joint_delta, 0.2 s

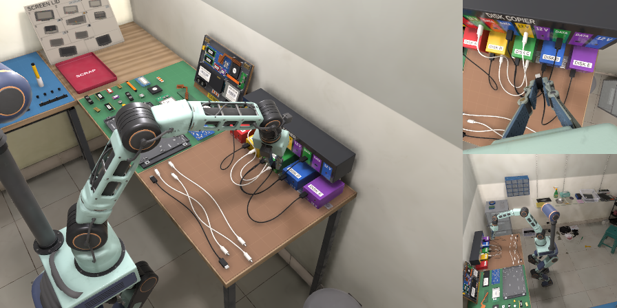R joints 23 27 10 82 11 57 -46, 628 -97 152, 30 16 -94, 46 -89 -1, 16. Torso joints 235. Base. Camera -32 -771 1082, 42 59 -69, 80 -59 -1

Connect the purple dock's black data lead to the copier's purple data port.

R486530465447486501585484 B500500500
